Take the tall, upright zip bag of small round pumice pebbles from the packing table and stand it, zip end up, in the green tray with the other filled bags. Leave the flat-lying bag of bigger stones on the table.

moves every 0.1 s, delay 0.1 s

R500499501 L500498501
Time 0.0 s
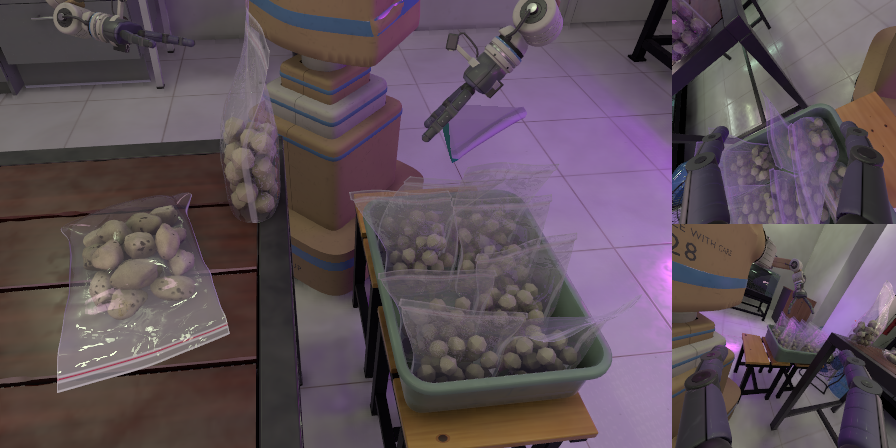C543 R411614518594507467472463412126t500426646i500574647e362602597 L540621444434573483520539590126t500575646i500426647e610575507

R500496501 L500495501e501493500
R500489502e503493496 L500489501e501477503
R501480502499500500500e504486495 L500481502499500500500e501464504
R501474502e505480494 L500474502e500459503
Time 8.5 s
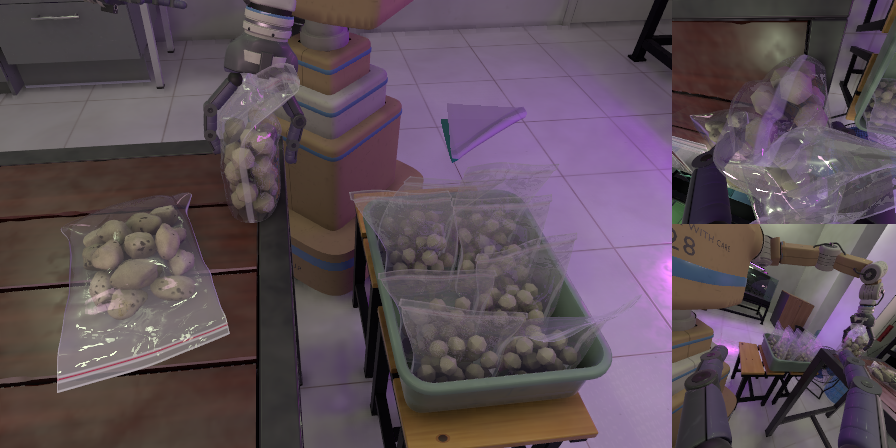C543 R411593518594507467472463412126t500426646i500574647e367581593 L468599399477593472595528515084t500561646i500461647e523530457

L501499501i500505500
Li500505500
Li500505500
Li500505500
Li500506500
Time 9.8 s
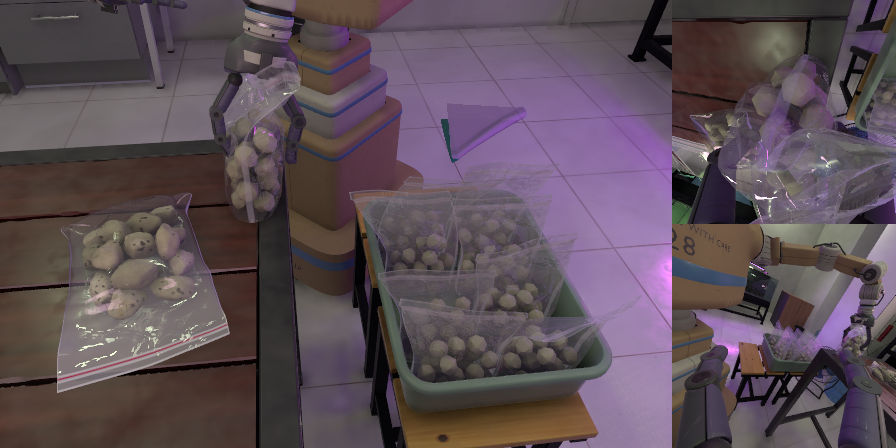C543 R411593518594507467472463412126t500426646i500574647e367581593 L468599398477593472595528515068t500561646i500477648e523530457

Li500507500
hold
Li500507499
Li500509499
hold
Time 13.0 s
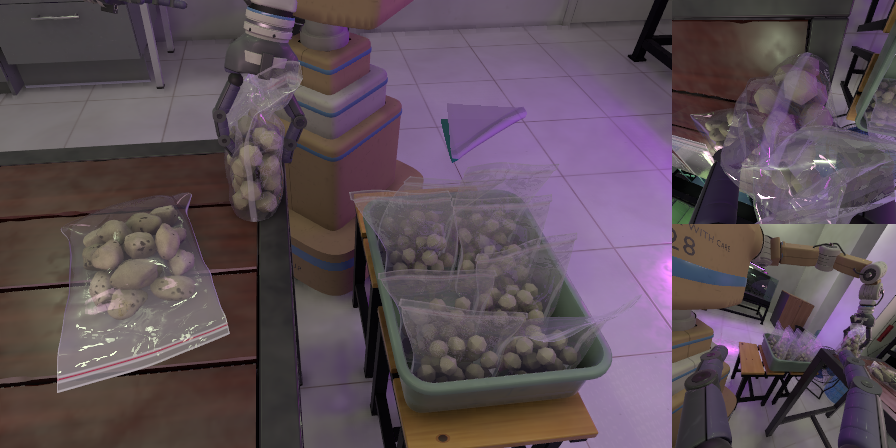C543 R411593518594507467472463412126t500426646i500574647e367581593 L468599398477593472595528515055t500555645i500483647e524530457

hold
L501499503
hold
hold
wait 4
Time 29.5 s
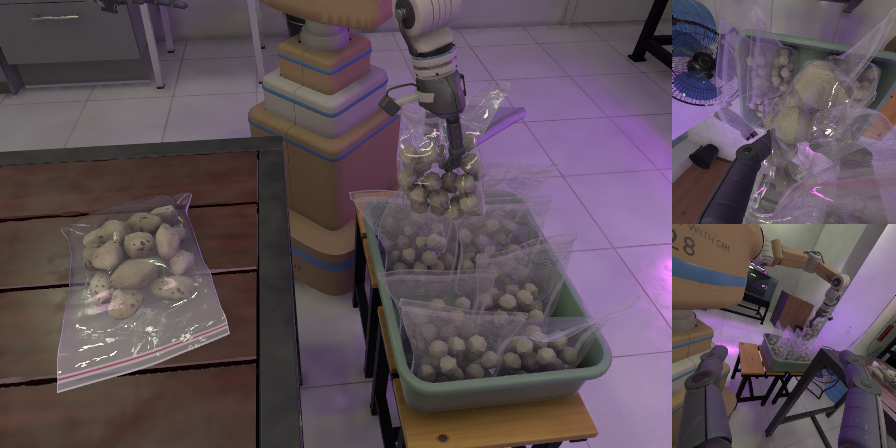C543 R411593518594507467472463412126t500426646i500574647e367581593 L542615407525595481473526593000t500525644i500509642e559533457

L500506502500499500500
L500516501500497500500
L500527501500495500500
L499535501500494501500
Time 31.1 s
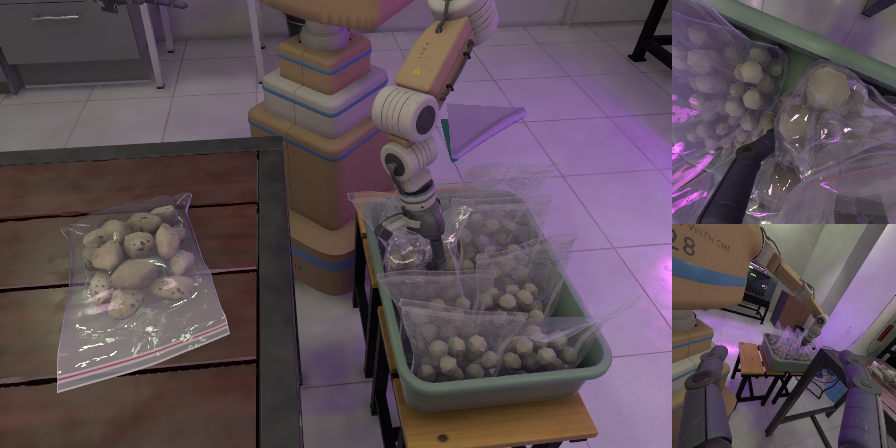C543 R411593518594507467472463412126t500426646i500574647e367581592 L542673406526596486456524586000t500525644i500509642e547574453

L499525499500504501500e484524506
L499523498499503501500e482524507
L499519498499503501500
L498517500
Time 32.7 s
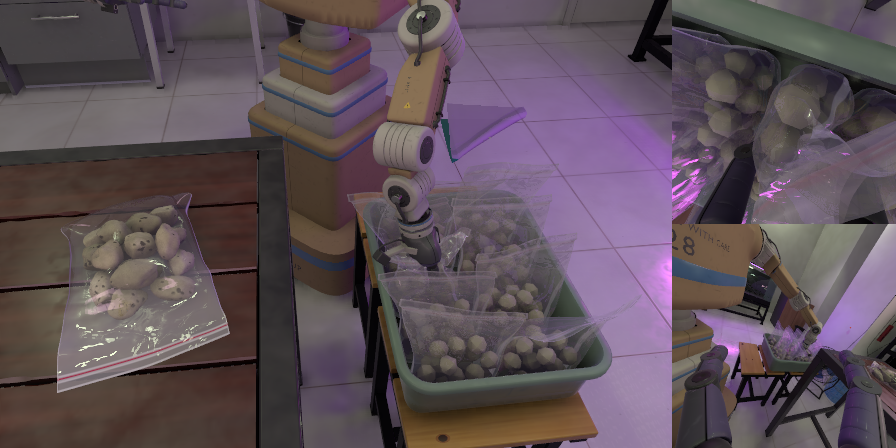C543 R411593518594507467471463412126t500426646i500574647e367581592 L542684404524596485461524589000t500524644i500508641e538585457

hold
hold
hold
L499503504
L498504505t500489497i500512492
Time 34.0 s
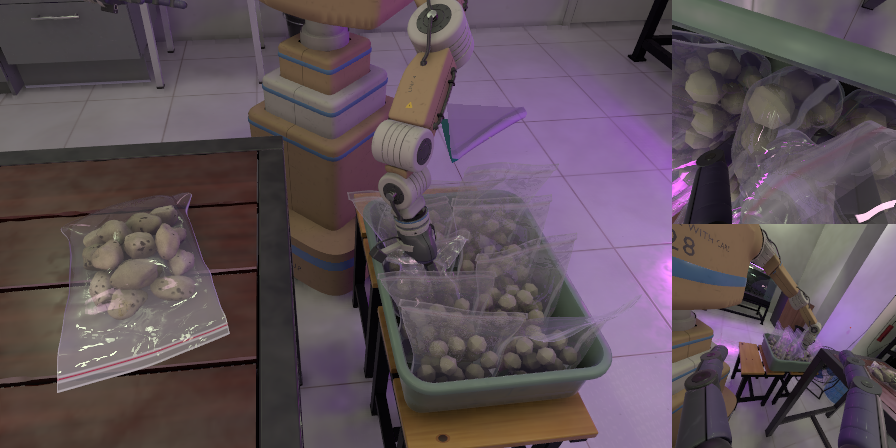C543 R411593518594507467472463412126t500426646i500574647e367581592 L541684407524596484461524589044t500526646i500465645e543584456

L500476502t500498500i500503501e516489497
L501472502500500500500t500485496i500521497e514485496
L500470502t500476492i500534492
L500469501t500478492i500534489
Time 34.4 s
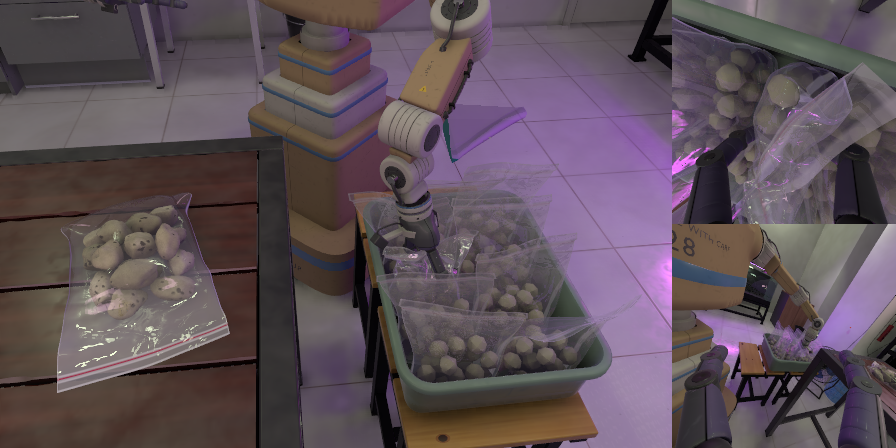C543 R411593518594507467472463412126t500426646i500574647e367581592 L541674407524596484461524589022t500517643i500478644e551578454

L500469501500502500500t500488497i500518495
L500466501500504500500t500496501i500504501
L501461502500506500500t500499502i500498503e513478498
L500456502500508500500t500499502i500496503
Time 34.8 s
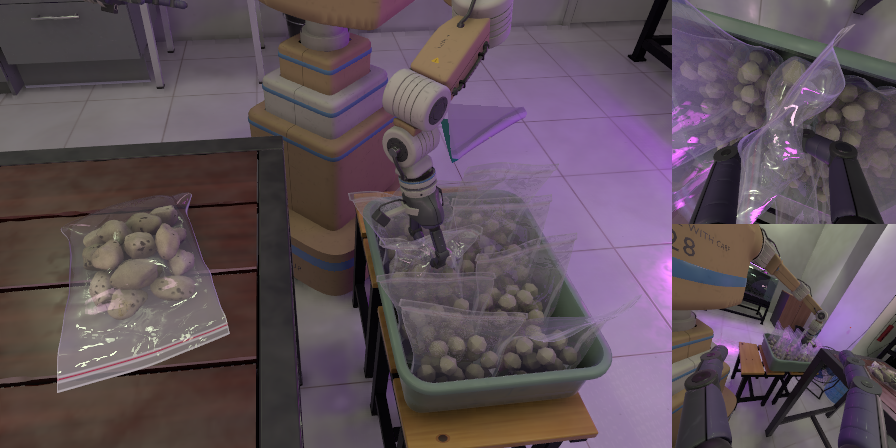C543 R411593518594507467472463412126t500426646i500574647e367581592 L541663407523596483465524590003t500509643i500490642e556573454

L500454503500509500500t500499501i500497502
L500454503500509499500t500499501e508476499
L500451504500509499500i500498501e508469500
L499449506498510500500e510465501
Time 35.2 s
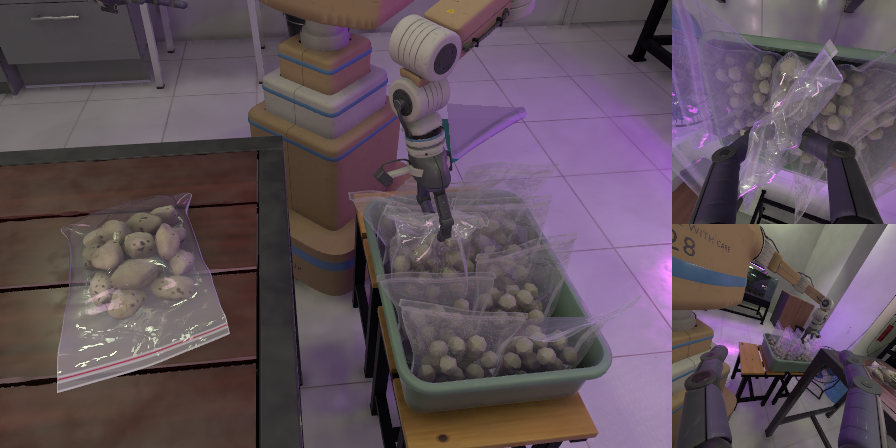C543 R411593518594507467472463412126t500426646i500574647e367581592 L541642408520596479479525594012t500512646i500483646e564559454

Re500499496 L500450508498510500500t500498500e511463505
L500454508498509499500i500501500e508462507
Re499496499 L500459507498507499500i500501500e504466506
L500468506498505499500e502476505
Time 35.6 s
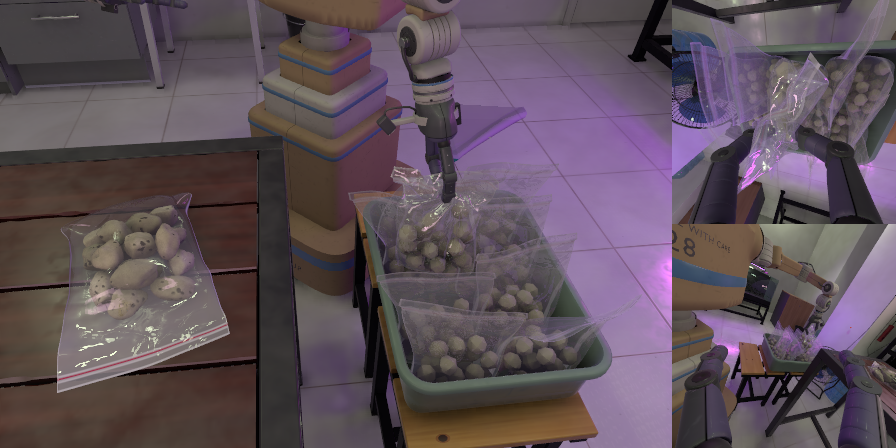C543 R411593518594507467472463412126t500426646i500574647e367581592 L541624410518595473492529595013t500511646i500482646e570544457

L500483503t500508500i500499500e500485503
L500494501500501500500t500518500i500490500
hold
hold
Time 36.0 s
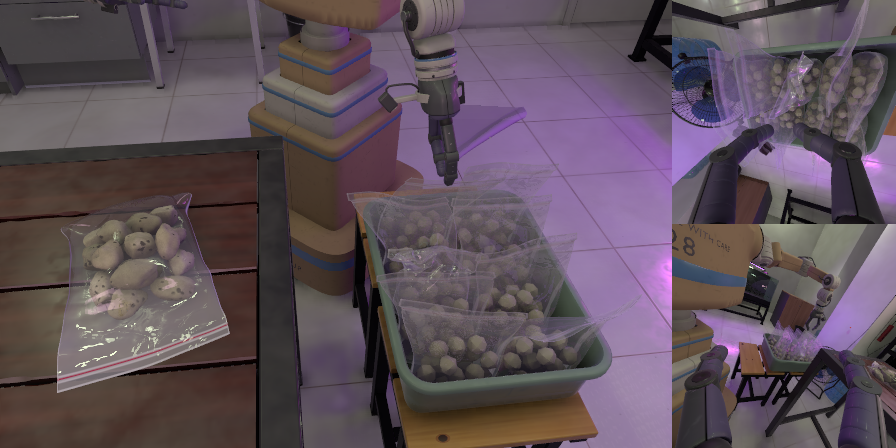C543 R411593518594507467472463412126t500426646i500574647e367581593 L541620411517594472494529595033t500525646i500476646e571540459

Li500496500
hold
hold
L499498501
hold
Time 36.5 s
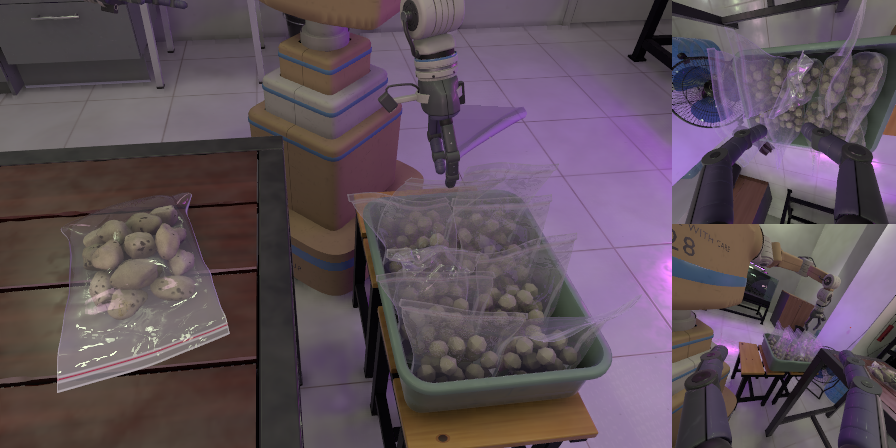C543 R411593518594507467472463412126t500426646i500574647e367581593 L541620411517594472494529595040t500529646i500472646e570540459

hold
L500498501
hold
hold
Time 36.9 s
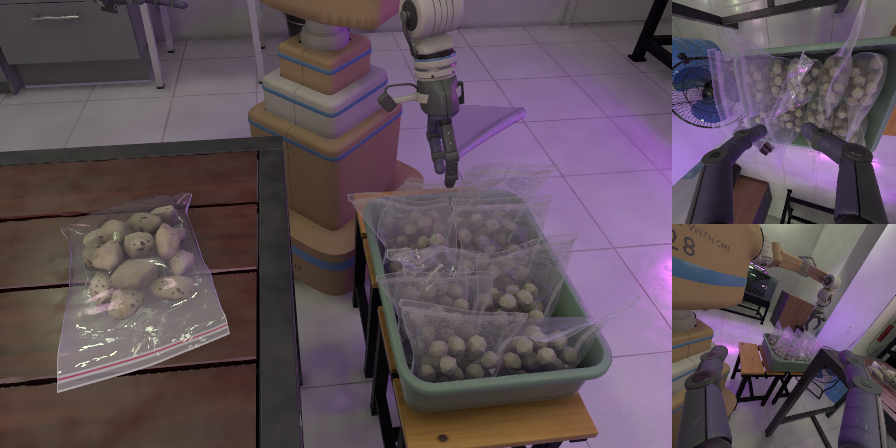C543 R411593518594507467472463412126t500426646i500574647e367581593 L540619411517594472494529595040t500529646i500472646e570540458

hold
hold
hold
hold
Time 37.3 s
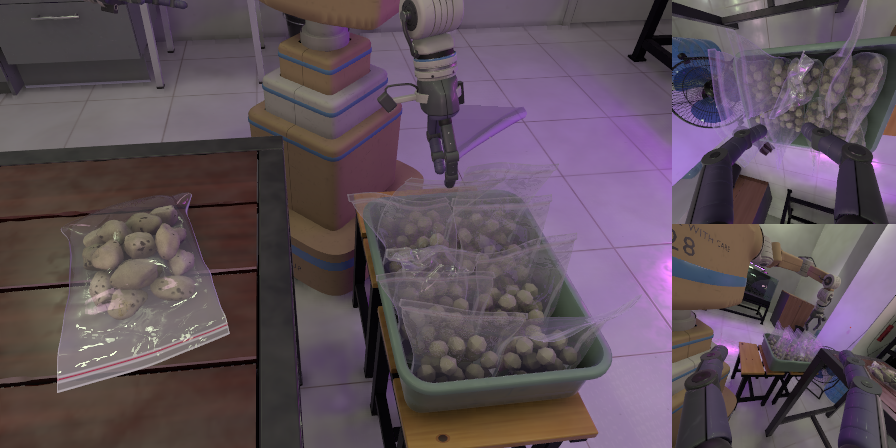C543 R411593518594507467472463412126t500426646i500574647e367581593 L540619411517594472494529595040t500529646i500472646e570540458

hold
hold
hold
hold
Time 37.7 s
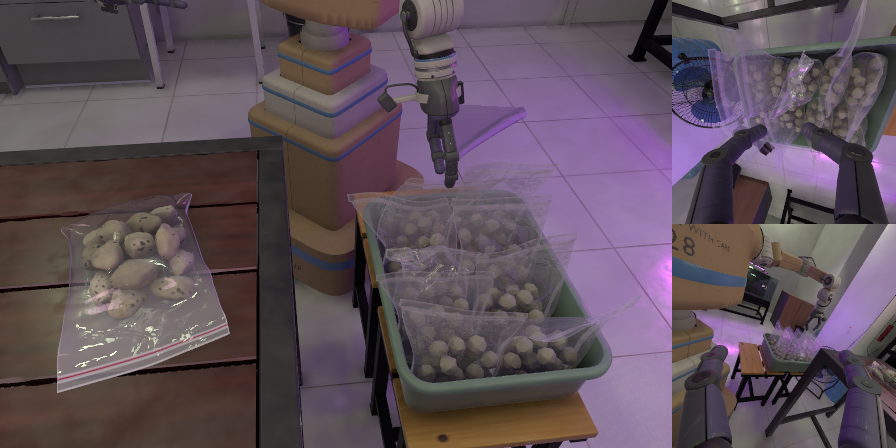C543 R411593518594507467472463412126t500426646i500574647e367581593 L540619411517594472494529595040t500529646i500472646e570540458

done
